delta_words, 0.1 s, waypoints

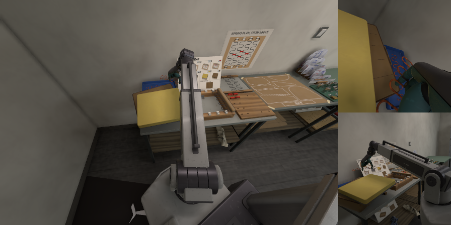R 43 507 751, 19 98 4, -82 14 55, 43, tips 15 4 122, 15 91 122, 7 32 73, -8 29 66, -17 31 59. Base. Camera 1509, 0 76 65, 100 0 0

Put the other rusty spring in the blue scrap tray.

R left 78 down 13 away 62 tipaway 1 ccw 21 close 14t500508500i500494501m500500501r500500500l501500501 B500500500
